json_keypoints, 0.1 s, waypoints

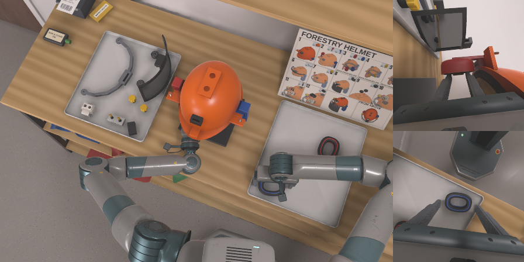R 418 -42 61, 0 0 -100, -23 97 0, 111. L 635 347 107, 94 33 9, -10 1 99, 42. Base. Camera 47 28 1657, 28 15 -95, 32 -95 -6
{"right": {"points": [417.9, -41.3, 181.0, 432.8, -105.4, 61.2, 402.8, 22.0, 60.8]}, "left": {"points": [522.8, 306.7, 95.6, 632.3, 346.9, 137.6, 638.5, 346.4, 75.5]}, "base": [0.0, 0.0, 0.000]}

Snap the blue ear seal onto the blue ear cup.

{"right": {"points": [418.5, -41.2, 146.3, 434.2, -105.0, 26.5, 403.3, 22.2, 26.2]}, "left": {"points": [523.5, 305.7, 96.0, 632.6, 347.0, 137.9, 638.7, 346.7, 75.7]}}
